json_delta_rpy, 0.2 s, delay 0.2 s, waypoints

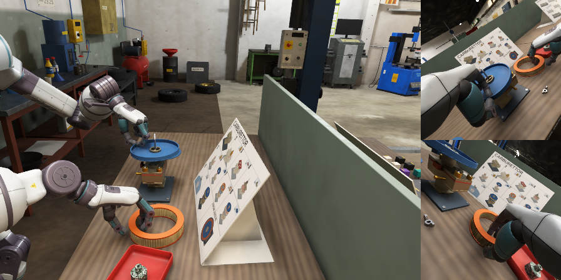R 688 -243 34, 21 7 -98, 92 32 22, 33, tips 22 30 153, 29 82 155, 6 85 154. L 650 73 144, 17 -13 -98, -90 38 -21, 0, tips 24 -45 133, 28 -67 136, 9 -56 79. Base. Camera 867 -919 578, 5 93 -38, 100 -4 3

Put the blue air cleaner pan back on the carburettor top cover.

{"right": {"position": {"x": 0.0, "y": -0.3, "z": 0.7}, "rotation": {"roll": 0.0, "pitch": 0.3, "yaw": 0.3}, "grip": 0.15, "thumb": {"thumb_x": 0.1, "thumb_y": 7.3, "thumb_z": 0.0}, "index": {"index_x": 0.0, "index_y": -9.9, "index_z": 0.1}, "middle": {"middle_x": 0.0, "middle_y": -8.3, "middle_z": 0.0}}, "left": {"position": {"x": 0.0, "y": 0.7, "z": 30.8}, "rotation": {"roll": -0.5, "pitch": -0.5, "yaw": 0.0}, "grip": 0.19, "thumb": {"thumb_x": 0.6, "thumb_y": 16.6, "thumb_z": 1.1}, "index": {"index_x": -2.7, "index_y": -21.4, "index_z": -2.0}, "middle": {"middle_x": 0.0, "middle_y": 0.6, "middle_z": 10.7}}, "base": {"forward": 0.1, "left": -0.2, "turn_left": 0.0}}
